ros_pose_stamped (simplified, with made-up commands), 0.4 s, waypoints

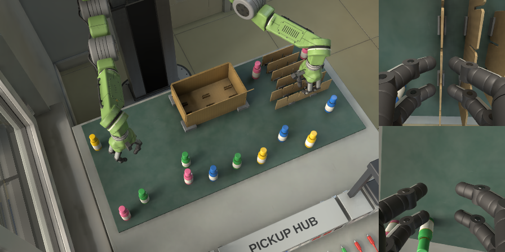R 586 -291 157, 0 0 -100, -26 97 0, 31, tips 19 -23 146, 18 23 147, -18 23 146, -18 -24 147. L 584 478 107, 0 0 -100, -100 0 0, 13, tips 18 15 147, 18 -15 147, -18 -15 147, -18 15 147. Base. Camera 1333 -285 1647, -45 15 -88, 39 92 -4
right_pose: {position: {x: 0.5863, y: -0.2910, z: 0.1566}, orientation: {x: 0.132, y: -0.991, z: 0.001, w: 0.000}}
right_gripper: {position: 0.0307}
right_thumb: {thumb_x: 0.0187, thumb_y: -0.0234, thumb_z: 0.1465}
right_index: {index_x: 0.0184, index_y: 0.0233, index_z: 0.1466}
right_middle: {middle_x: -0.0184, middle_y: 0.0228, middle_z: 0.1462}
right_ring: {ring_x: -0.0184, ring_y: -0.0236, ring_z: 0.1467}
left_pose: {position: {x: 0.5838, y: 0.4776, z: 0.1065}, orientation: {x: 0.706, y: -0.708, z: 0.000, w: 0.001}}
left_gripper: {position: 0.0133}
left_thumb: {thumb_x: 0.0184, thumb_y: 0.0148, thumb_z: 0.1467}
left_index: {index_x: 0.0184, index_y: -0.0145, index_z: 0.1466}
left_middle: {middle_x: -0.0184, middle_y: -0.0148, middle_z: 0.1466}
left_ring: {ring_x: -0.0184, ring_y: 0.0147, ring_z: 0.1466}
base: {forward: 0.0000, left: 0.0000, turn_left: 0.000}

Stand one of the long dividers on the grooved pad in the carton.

right_pose: {position: {x: 0.5863, y: -0.2909, z: 0.1564}, orientation: {x: 0.133, y: -0.991, z: 0.001, w: 0.000}}
right_gripper: {position: 0.0311}
right_thumb: {thumb_x: 0.0187, thumb_y: -0.0235, thumb_z: 0.1464}
right_index: {index_x: 0.0184, index_y: 0.0234, index_z: 0.1459}
right_middle: {middle_x: -0.0184, middle_y: 0.0231, middle_z: 0.1462}
right_ring: {ring_x: -0.0184, ring_y: -0.0238, ring_z: 0.1459}
left_pose: {position: {x: 0.5841, y: 0.4775, z: 0.0680}, orientation: {x: 0.706, y: -0.708, z: -0.001, w: 0.001}}
left_gripper: {position: 0.0132}
left_index: {index_x: 0.0184, index_y: -0.0145, index_z: 0.1471}
left_middle: {middle_x: -0.0184, middle_y: -0.0151, middle_z: 0.1467}
left_ring: {ring_x: -0.0184, ring_y: 0.0150, ring_z: 0.1467}
base: {forward: 0.0002, left: -0.0002, turn_left: 0.000}
